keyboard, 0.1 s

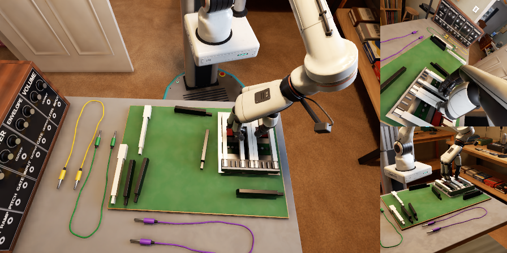R 171 604 306, 13 99 0, -99 13 10, 26, tips 21 46 177, 35 96 181, 10 92 180, -14 57 94, -31 55 85. Camera 1545, -2 88 48, 100 3 0

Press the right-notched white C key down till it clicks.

> a21 r1 w3 x3 index -1 -6 -1 middle 0 -3 -1
